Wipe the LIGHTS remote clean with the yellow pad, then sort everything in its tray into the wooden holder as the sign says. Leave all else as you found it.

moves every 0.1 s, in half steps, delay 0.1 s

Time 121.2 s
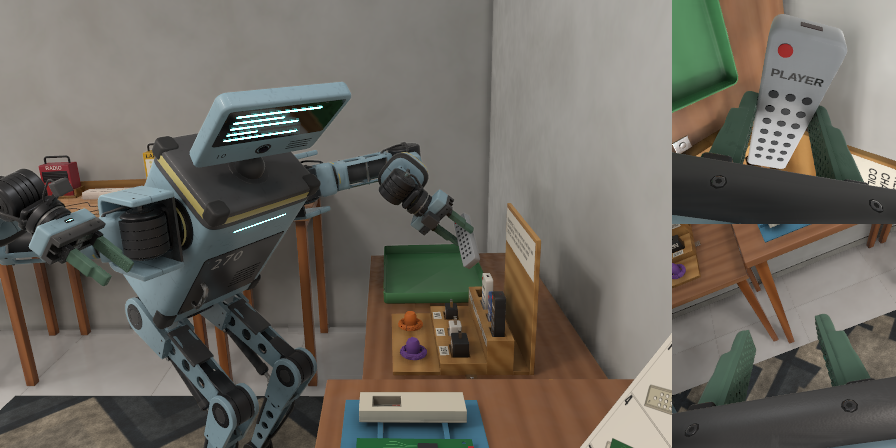C518 R408586464577561479474500404050e311587518 L577619587580560495548430447042e550582663

L507486426562542473500e517470413
L507484426564540474500e511468413
L505486428565536476500e507472414
L504490432563532478500e502472420
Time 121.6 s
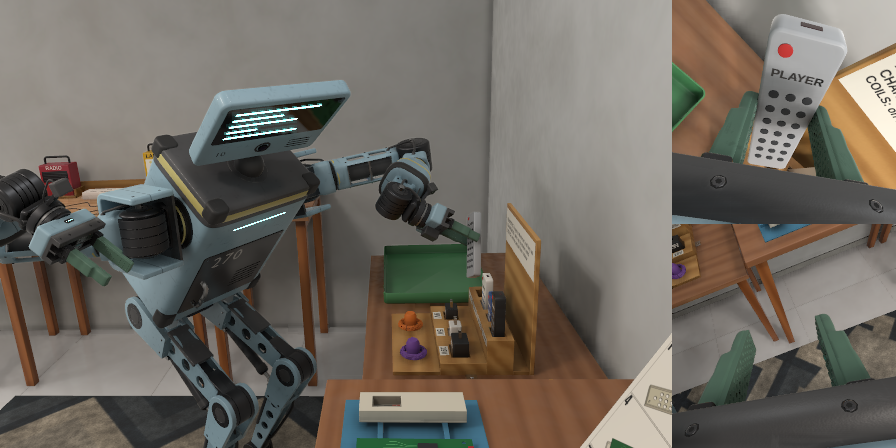C518 R408586464577560479474500404050e311586519 L579616570589545493513460409042e553575644

L505498444553526480500e498480433
L503508458540518483500e496484447
L503518474526512489500e497494461
L502520486513506496500e498504480
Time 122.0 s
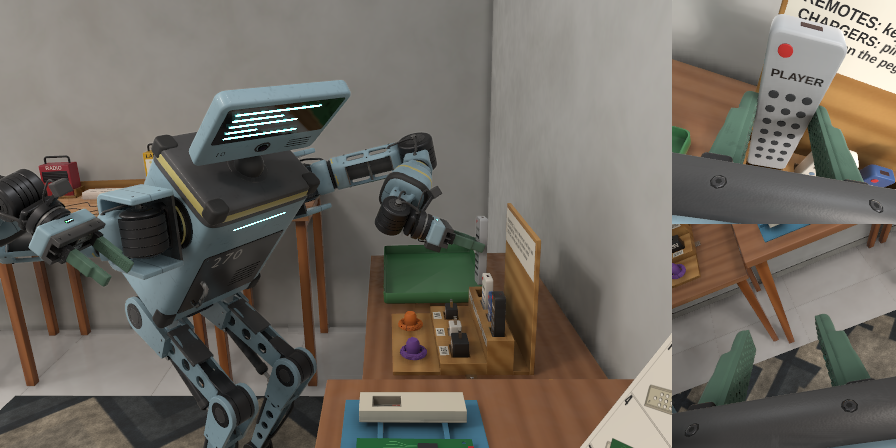C518 R408586464577561479474500404050e311586519 L580616559594534493494496400042e552572631

L499514496e501508492
L498504498502500500500
hold
hold
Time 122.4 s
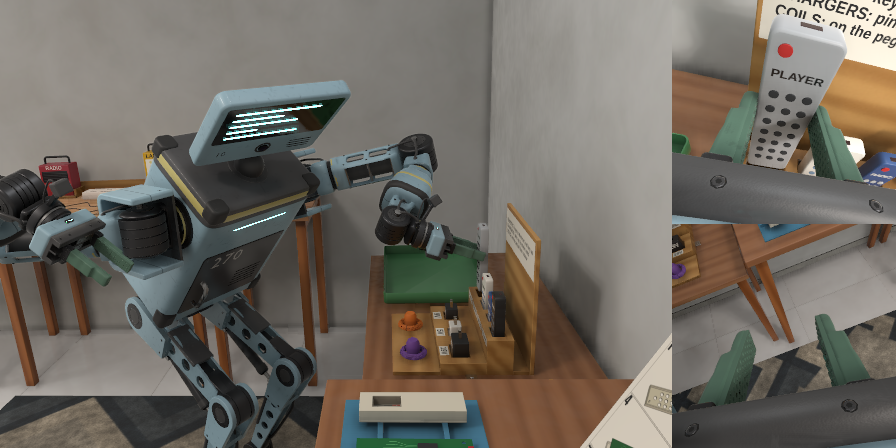C518 R408586464577561479474500404050e311586519 L580619557594534492492500400042e552573630

L502506502
L502516500
L502528500
L500538500
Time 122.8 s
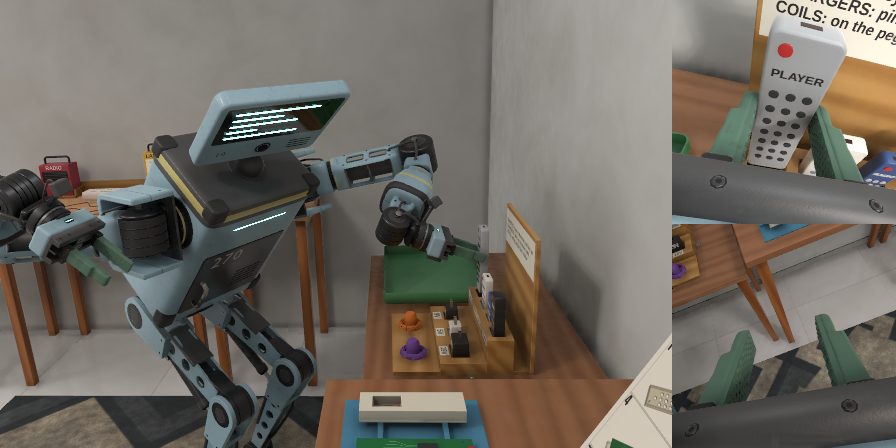C518 R408586465577560479474500404050e311586519 L580621557594534493492500400042e552575629

L500548500
L500556500
L500550500
L500536500
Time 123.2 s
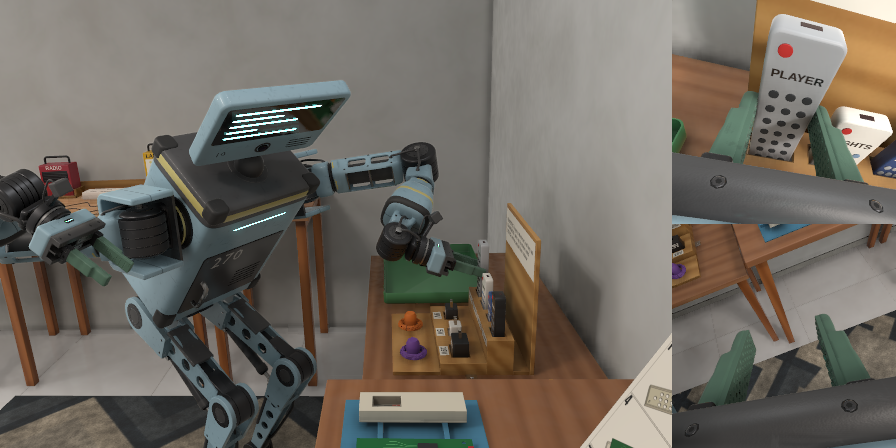C518 R408586464577560479474500404050e311586519 L580632558594534493492500400042e553581627

L500520500498502500500
hold
L500500502500500500500
hold
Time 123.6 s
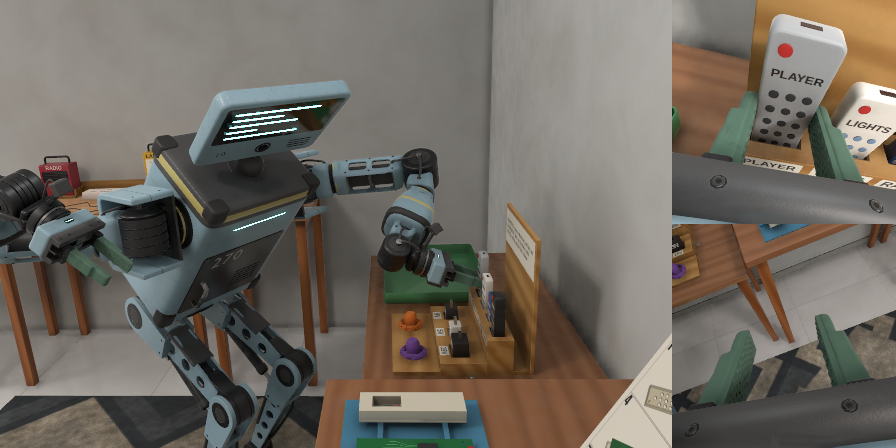C518 R408586465577560479474500404050e311586519 L580636558594534491491499400042e553583627

L500500500500500500510
hold
hold
hold
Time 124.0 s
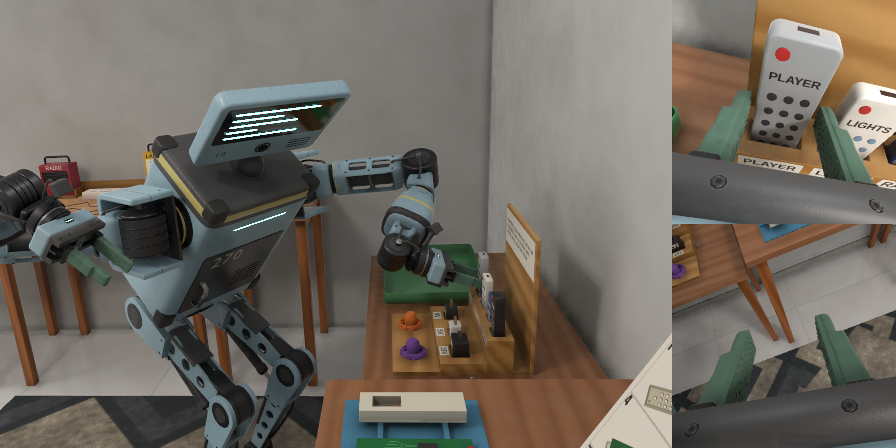C518 R408586465577560479474500404050e311586519 L580636558594534492491499400052e553583627

L498500500
L494496499
L490494501
L480488502
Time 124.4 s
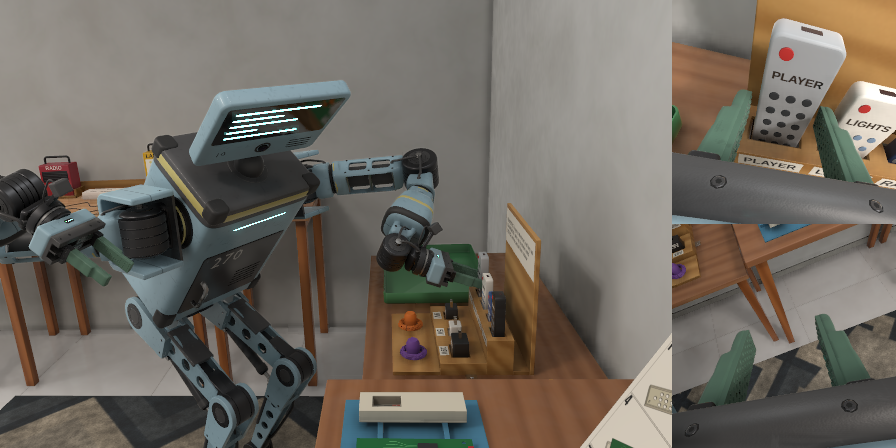C518 R408586464577560479474500404050e311586519 L579635558594534492491499400052e553582627

L467480504e497484492
L455468505
L451460504
L453454504
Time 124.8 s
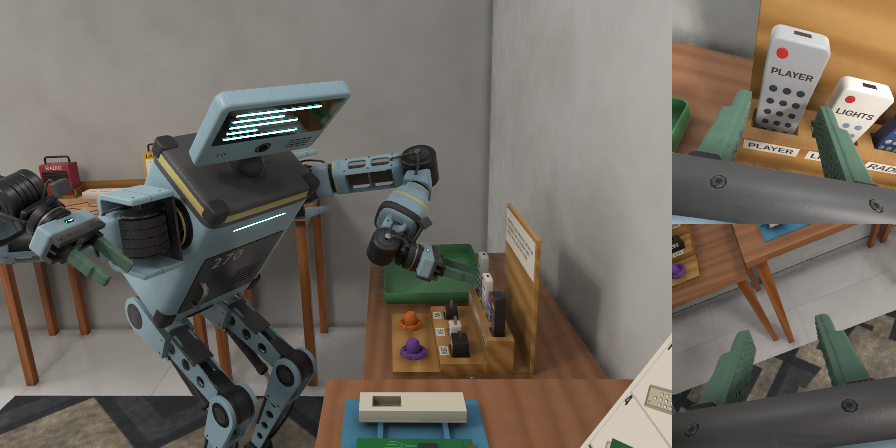C518 R408586464577560479474500404050e311587518 L570629559594534491491499400052e553579625

L459448503
L468452502
L478462501
L488480501
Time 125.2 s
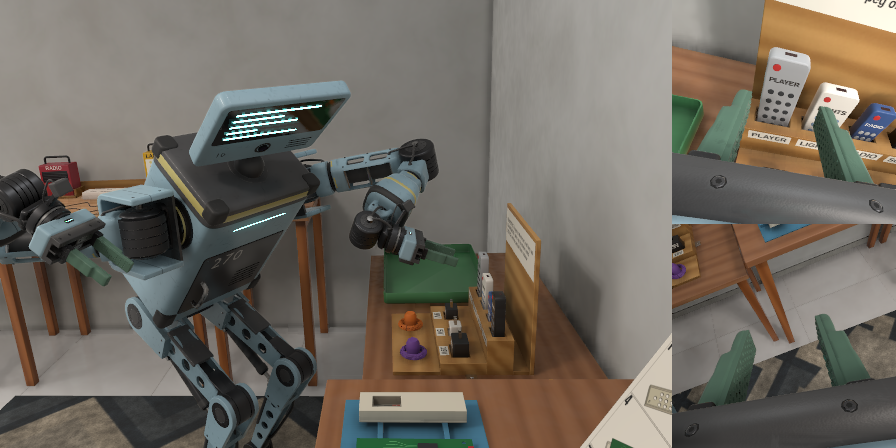C518 R408586464577560479474500404050e311587518 L563619559594534491491499400052e552574624

L498492500
hold
hold
hold
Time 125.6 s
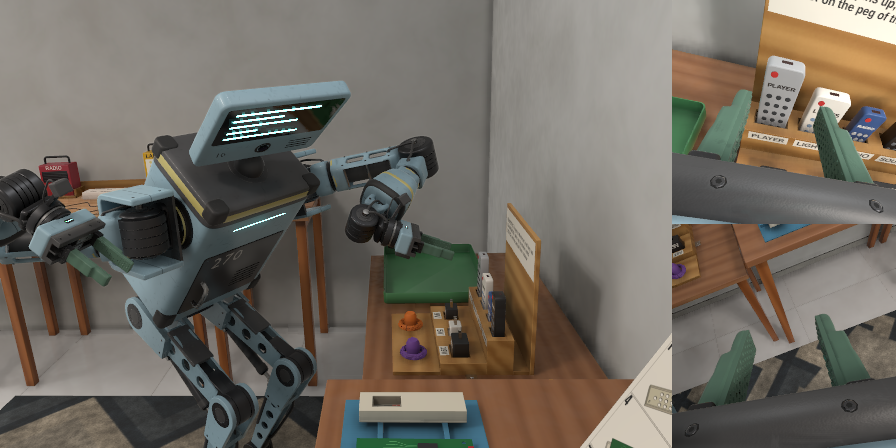C518 R408586465577560479474500404050e311587518 L562618559594534492491499400052e552574624

hold
hold
hold
hold
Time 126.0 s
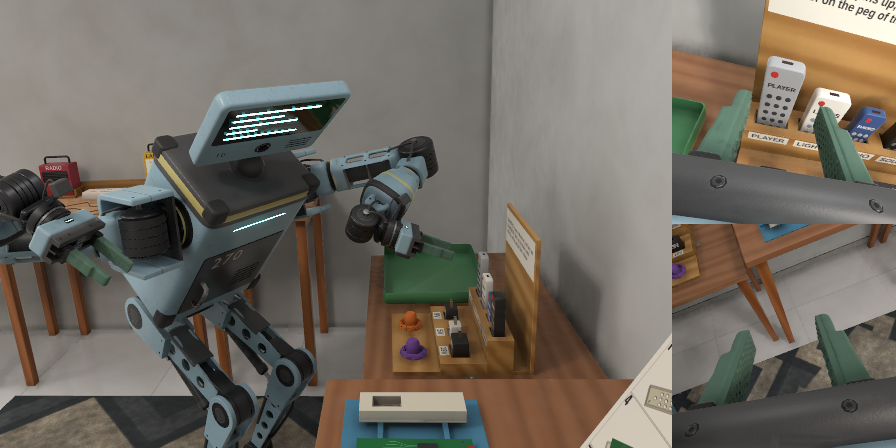C518 R408586465577560479474500404050e311587518 L562618559594534492491499400052e552574624

hold
hold
hold
hold
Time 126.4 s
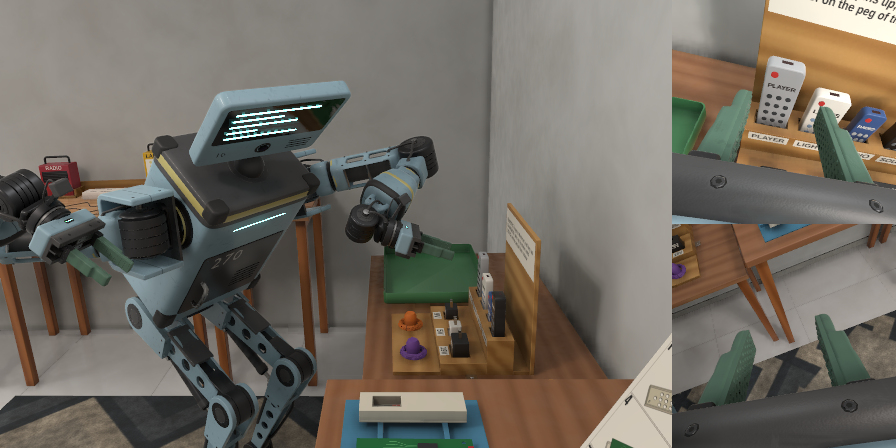C518 R408586465577560479474500404050e311587518 L562618559594534492491499400052e552574624

done
